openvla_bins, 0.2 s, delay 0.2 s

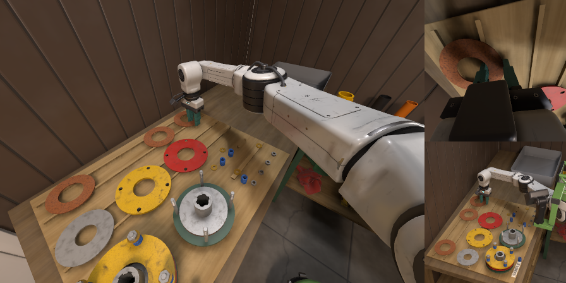R -87 -99 753, 0 72 69, 78 44 -45, 33. Base. Camera 1302, 0 -72 -70

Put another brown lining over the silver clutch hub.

132 127 105 128 128 128 0 128 128 128
